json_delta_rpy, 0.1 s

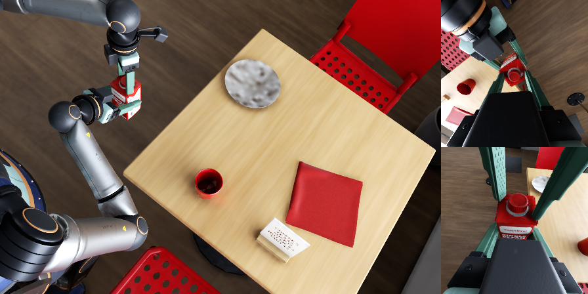R 473 -63 151, 81 -1 -59, -2 -100 0, 56. L 471 -63 226, -1 0 -100, 47 88 0, 46. Camera 39 -486 1145, 43 14 -89, 59 -79 17

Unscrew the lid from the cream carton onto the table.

{"right": {"grip": 0.62}}
